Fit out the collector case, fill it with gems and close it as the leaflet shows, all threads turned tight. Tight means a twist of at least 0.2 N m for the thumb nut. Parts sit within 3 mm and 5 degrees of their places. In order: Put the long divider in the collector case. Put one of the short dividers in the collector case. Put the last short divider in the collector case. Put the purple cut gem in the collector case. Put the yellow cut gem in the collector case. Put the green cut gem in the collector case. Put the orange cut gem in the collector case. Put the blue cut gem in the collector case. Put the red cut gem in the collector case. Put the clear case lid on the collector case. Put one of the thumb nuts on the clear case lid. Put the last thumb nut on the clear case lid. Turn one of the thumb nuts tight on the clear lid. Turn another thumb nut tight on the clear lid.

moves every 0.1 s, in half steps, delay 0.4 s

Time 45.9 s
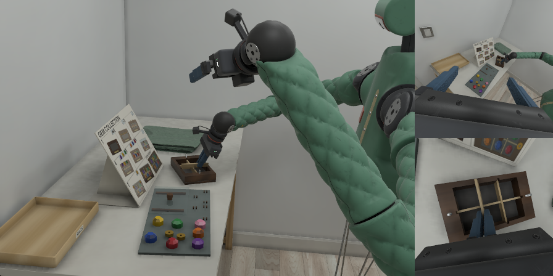C518 R497680714457589517472469591004e610624793 L507550513459541581589498546110e602622428

R504500497
R504500497
R503500495496500499500
R504502497491500497500
R502502500487500496500
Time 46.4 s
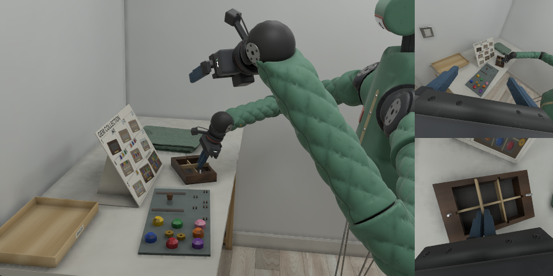C518 R497680714462590519470469590004e608624793 L507550513459541581589498546110e602622428

R502500502483500495500
R500500502479500494500
R501502504476500492500
R501506504476500492500
R501510504476500492500
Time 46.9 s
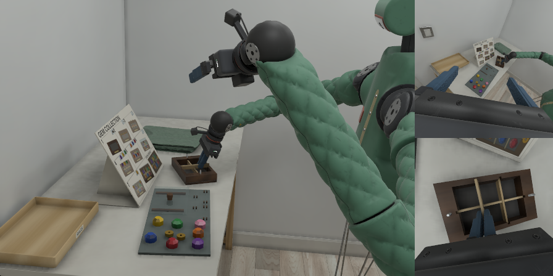C518 R498681713464592513470475592004e610624793 L507550513459541581589498546110e602622428

R501512504481500493500
R501512504
R502514502
R502514500
R502514502
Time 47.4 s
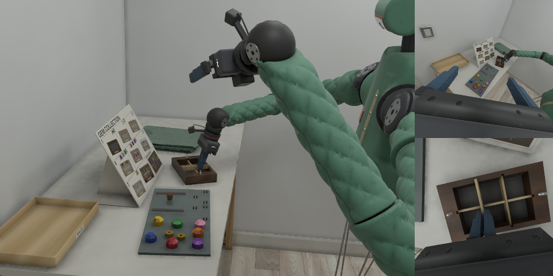C518 R497683714470595495469495595004e613623795 L507550513459541581589498546110e602622428

R502508502
R502502502498500500500
hold
hold
R502500502500500500514
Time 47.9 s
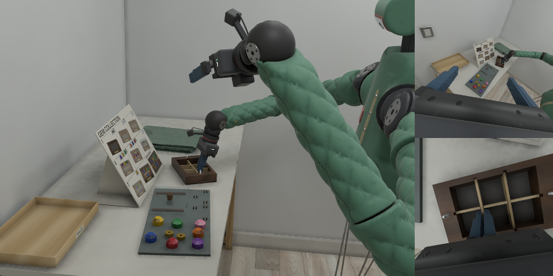C518 R497687714471595491468500595004e614625795 L507550513459541581589498546110e602622428

hold
hold
hold
hold
hold
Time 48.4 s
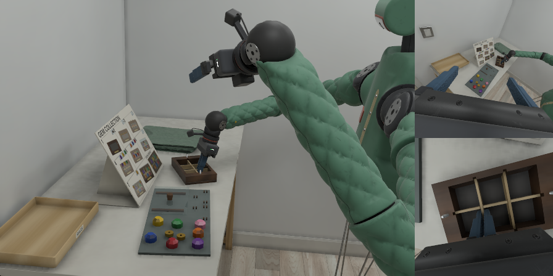C518 R497687714471595490469500595007e614625795 L507550513459541581589498546110e602622428

hold
R502482502
R502464502
R502444502
R502432498
R501422484499496504500e482480499
R502424463499492504500e475482498
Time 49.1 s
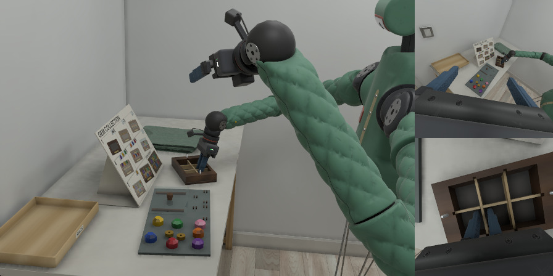C518 R497685714471595490469500595018e614624795 L507550513459541581589498546110e602622428

R502436433497488507500e461500487
R501452406497486507500
R503468390497484509500
R502480388496486509500
R504490387495486507500
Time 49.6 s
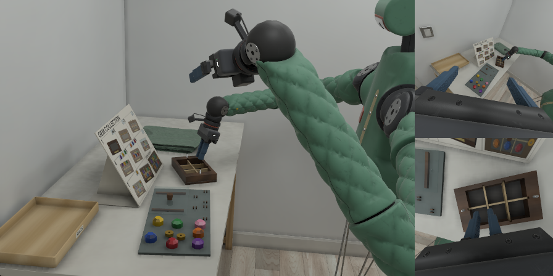C518 R497669710470595489466500594018e612619796 L507550513459541581589498546110e602622428

R503494384495484507526
R504496386495484507500e430534448
R503496384496486509500
R504494386496486509500
R505496383493486507500
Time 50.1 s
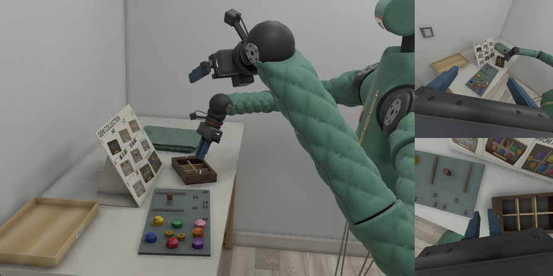C518 R497662683465592482454500589018e598626788 L507550513459541581589498546110e602622428

R504496386493486507500
R503498384493486507500
R504496386495484507500e434528426
R506496385495484507500e436524424
R506494387493486507500e441526421
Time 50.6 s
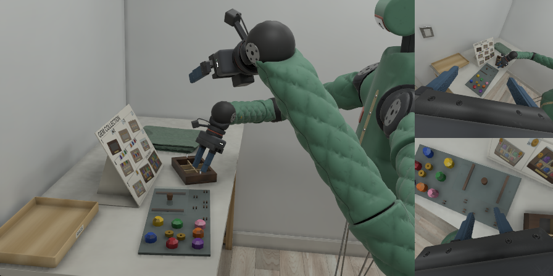C518 R498661649462588473442500581044e578637770 L507550513459541581589498546110e602622428

R505496383493486507500e444530417
R502494388493486507500e448526416
R504496386493486505500e450526412
R506498385493486505500e454526411
R506500385493486507500e455522410
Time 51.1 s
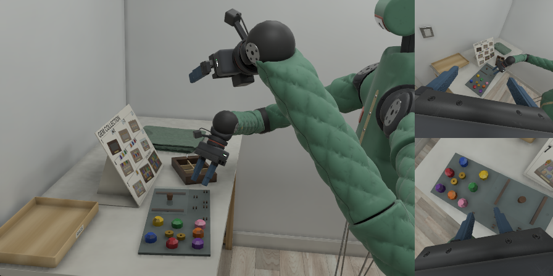C518 R498661622461585465432500574044e565642755 L507550513459541581589498546110e602622428

R506506387493486507500
R505512393493486505500
R506520408492486503500
R505530426493488505500
R504538453495492505500
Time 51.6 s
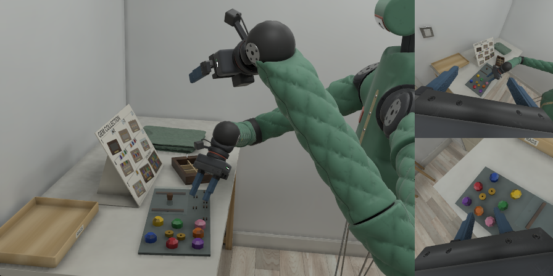C518 R498661592462581455424500565044e553648733 L507550513459541581589498546110e602621428

R504540479496496503500
R503534495498498500500
R502522500
R502510502
hold
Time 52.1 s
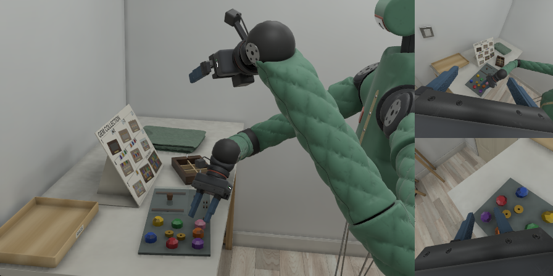C518 R499669569464577447417499556044e549656717 L507550513459541581589498546110e602621428

hold
hold
hold
hold
hold
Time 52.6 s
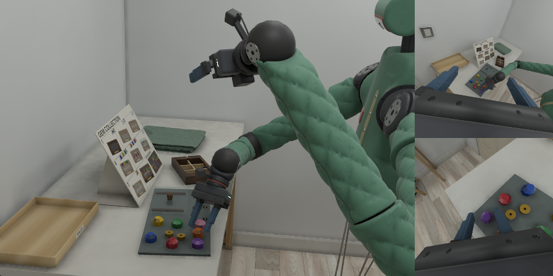C518 R499674569464576446417500555044e551658717 L507550513459541581589498546110e602621428

R502500502500502500500
R502502502500508500500
R502506502500514500500
R502510502500518500500
R503512504500520502500
R503512504500522502500
R501510504500520500500
R500510502500518500500
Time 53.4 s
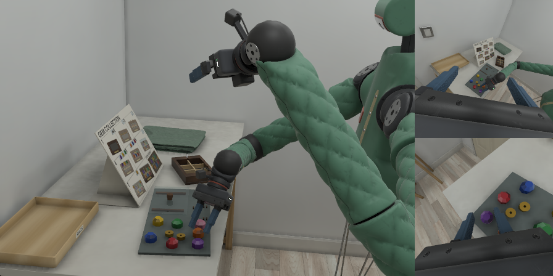C518 R499675569461577449421500561044e551659716 L507550513459541581589498546110e602621428

R502512502500512500500
R502516502500508500500e502508489
R501516504
R501516504
R502514502
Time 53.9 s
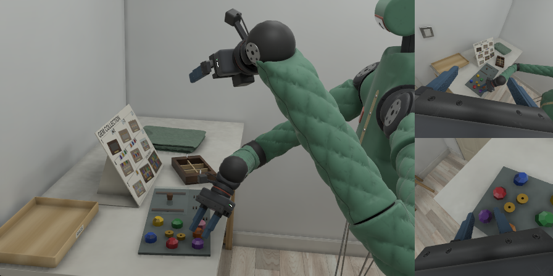C518 R499680569452577457433500574044e555666712 L507550513459541581589498546110e602621428

R502508502
hold
hold
R502496502500500500481
hold
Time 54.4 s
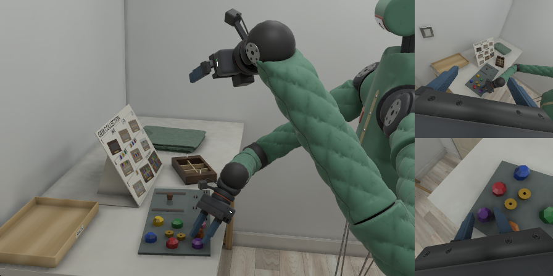C518 R499684569452577458434500575044e556667712 L507550513459541581589498546110e602621428

hold
hold
hold
hold
R502484500500500500490
R502466500
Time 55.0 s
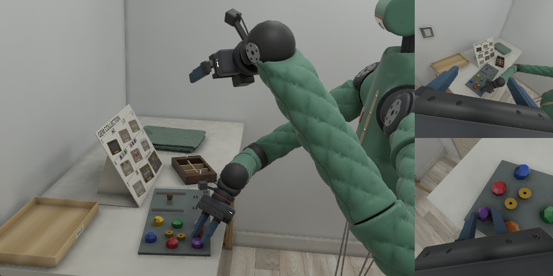C518 R499684569452577458434500575033e556667712 L507550513459541581589498546110e602621428

R502442502
R501428506
R500424522500498500500
R498430545500494500500
R496442578500492500500
R495462598500492500500e516464589
R494474611500492500500e528466601
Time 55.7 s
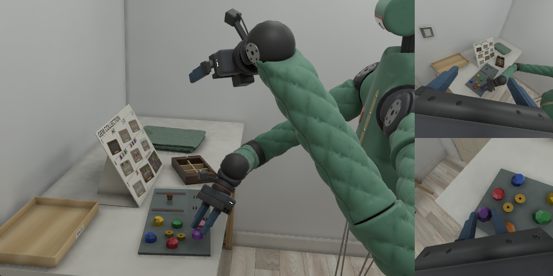C518 R499672570452577458434500575033e552662712 L507550513459541581589498546110e602621428

R492484613500490500500e539468603
R492492613500490500500e547472601
R492496613500492500500e553472600
R493498617500492500500e556468598
R492498615500490500500e559464593
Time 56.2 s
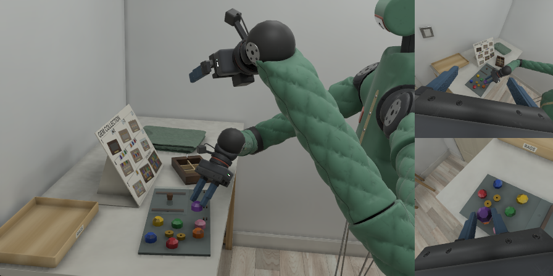C518 R497661592455577455429500570033e558653736 L507550514459541581589498546110e602621428

R493498617500490500500e563464588
R492498615500492500500e563466580
R492498615500492500500e562462574
R492498615500490500500e564458572
R492496615500490500500e563458566
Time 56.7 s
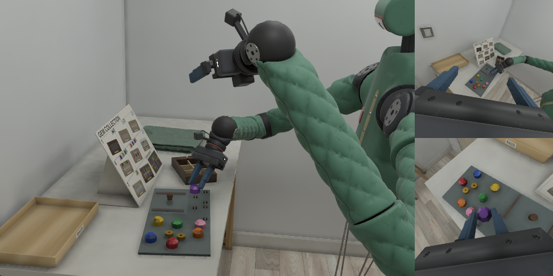C518 R495661619458577451424500565033e570646758 L507550513459541581589498546110e602622428

R492498613500492500500e559462556
R491498618500492500500
R493498617500490500500
R492498615500490500500
R492500613500492500500
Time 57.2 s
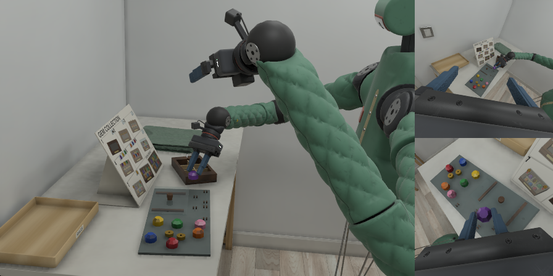C518 R493661652463577448418500558033e591633781 L507550513459541581589498546110e602622428

R493504611500492500500
R493508609500492500500
R494512601500492500500
R495518584500494500500
R498528555500496500500
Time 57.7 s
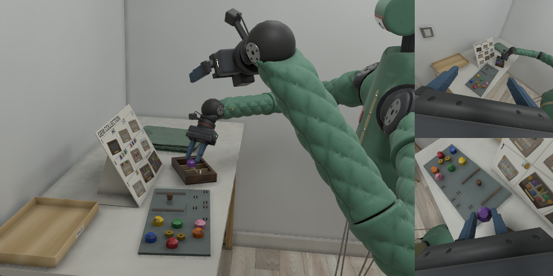C518 R490661679467577445414500552033e605625791 L507550513459541581589498546110e602622428

R500536535500496500500
R501530514
R501522504
R502510502e491504496
Re491498497
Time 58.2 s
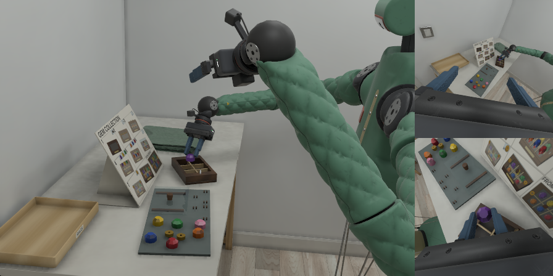C518 R489666702470576443411500546033e615622796 L507550513459541581589498546110e602622428

R502496502
hold
hold
hold
hold
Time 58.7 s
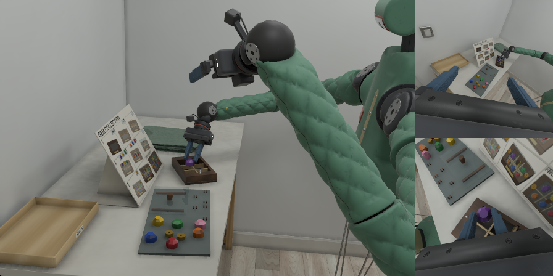C518 R488671704471577443411500545033e615622796 L507550513459541581589498546110e602622428

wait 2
R504506501
R506516501
R506528501
R504534501
R504534501
R502530502
R502524502
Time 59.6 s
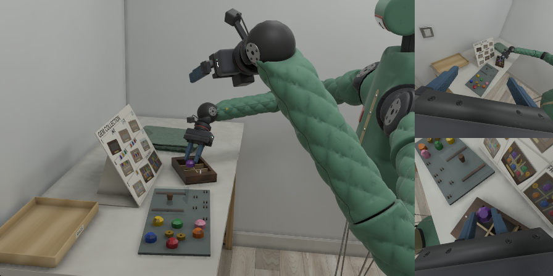C518 R489672704471576443411500545033e616623796 L507550513459541581589498546110e602622428

R502518502
R502510502
R502506502
hold
R502498500500500500510
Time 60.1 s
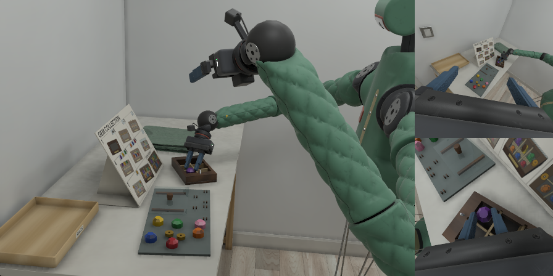C518 R489682704471576443411500545033e616626795 L507550513459541581589498546110e602622428

R502496500500500500503
hold
R502498502
hold
hold
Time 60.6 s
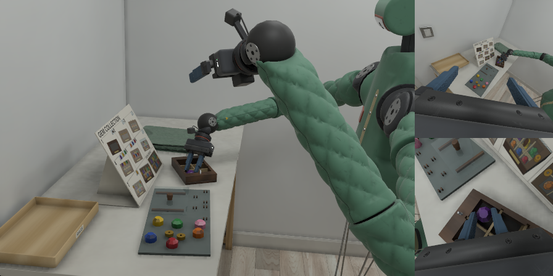C518 R489683704471577443411500545033e616626795 L507550513459541581589498546110e602622428

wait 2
R502484502
R502468502
R500444502
R500430498
R496428478500502500500
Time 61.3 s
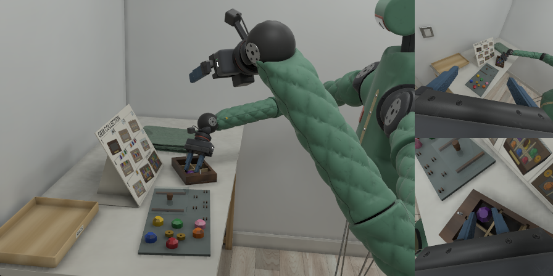C518 R489683704471576443411500545036e616626795 L507550513459541581589498546110e602622428

R492440455500504500500
R485456426500504500500
R481470406500506500500
R479482396500508500500e424526459
R479488394500508500508e423526457
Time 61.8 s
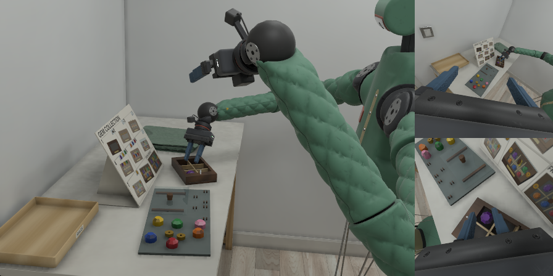C518 R489670702471577443411500546036e615622796 L507550513459541581589498546110e602622428

R479492392500506500500
R480494398500506500500
R480496398498506500500
R479498394498508502500
R479498394500508502500
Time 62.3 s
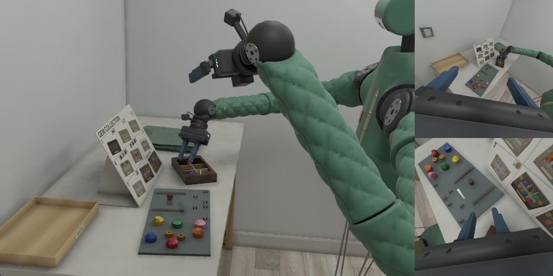C518 R483663678468577445414500551036e599627788 L507550513459541581589498546110e602622428

R479496396500508500500
R479496394500506500500e423524424
R479498396500506500500e427520422
R479498396500508500500
R479502396500508500500
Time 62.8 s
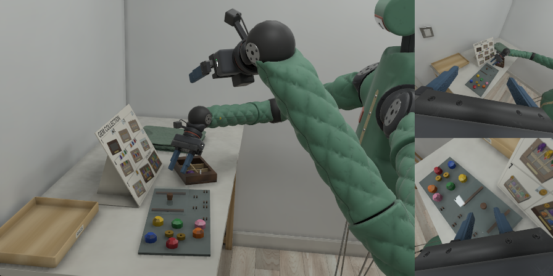C518 R476663648464577447417500556044e577637769 L507550513459541581589498546110e602622428

R482506398500506502500
R483510404498506502500
R485518417500506500500
R488524435500506500500
R493530461
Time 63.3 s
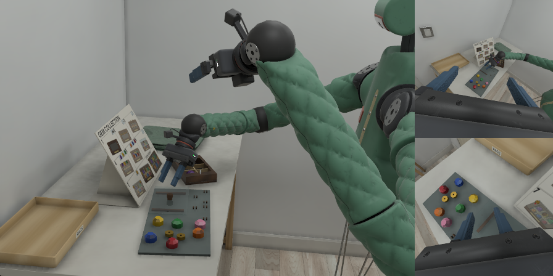C518 R471663623462577449421501561044e563641753 L507550513459541581589498546110e602622428

R497536482
R501530496
R502518500
R502508502500502500500
hold
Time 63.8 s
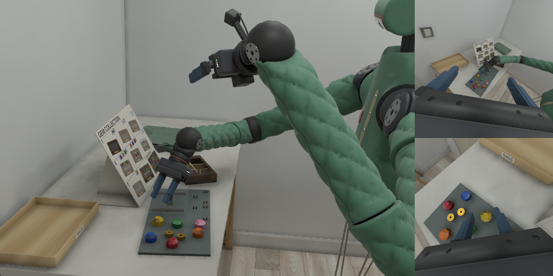C518 R466670603459577451424500565044e554648736 L507550513459541581589498546110e602621428

hold
hold
hold
hold
hold
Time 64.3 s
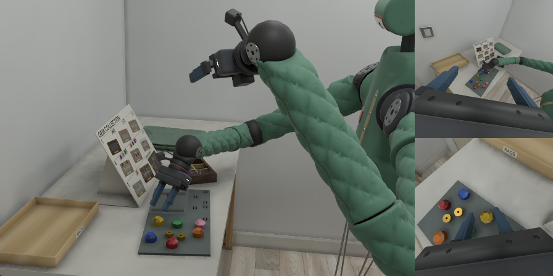C518 R466674602459577451424500565044e555649735 L507550513459541581589498546110e602621428

R502504502
R502512502498500502500
R502520502
R501526504e501508494
R500524502
R502520502
R504516501
R502514502
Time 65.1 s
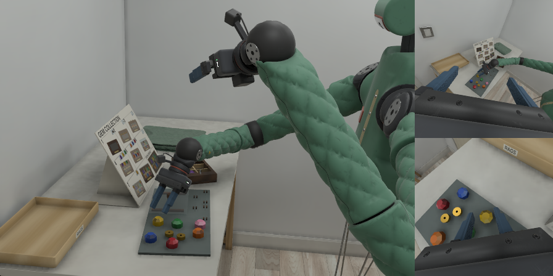C518 R466678602458576451424500565044e556651736 L507550513459541581589498546110e602621428

R502508502
R502504502
R502500502
R502498502500500500481
hold
